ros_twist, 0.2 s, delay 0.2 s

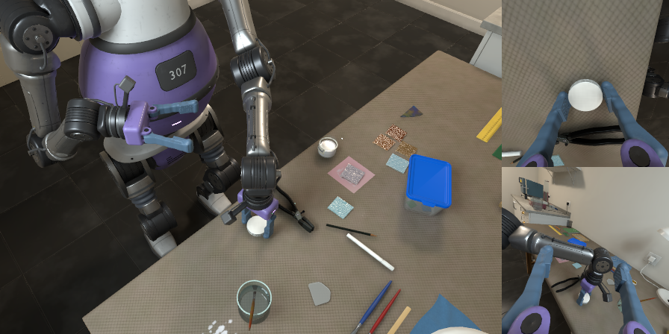R 404 -126 293, 67 74 -7, 74 -67 1, 100. L 550 -71 16, 0 0 -100, -99 -17 0, 52. Camera 871 -386 797, -47 43 -78, 68 74 0

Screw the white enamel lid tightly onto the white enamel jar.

right_twist: {linear: {x: 0.000, y: 0.000, z: 0.000}, angular: {x: 0.00, y: 0.00, z: 0.00}}
right_gripper: {position: 0.100}
left_twist: {linear: {x: -0.007, y: 0.071, z: 0.181}, angular: {x: -0.03, y: -0.36, z: 0.08}}
left_gripper: {position: 0.035}
